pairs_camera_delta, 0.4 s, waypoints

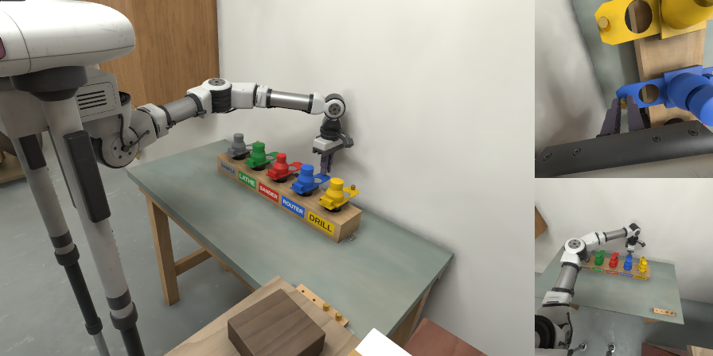R 199 -28 1118, -3 87 49, -72 32 -61, 12. Base. Camera 640, 3 -87 -49

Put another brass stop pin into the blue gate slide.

position x=+0 y=+9 z=+5 grip=-12 | base forward=+1 left=+0 turn_left=+0.0
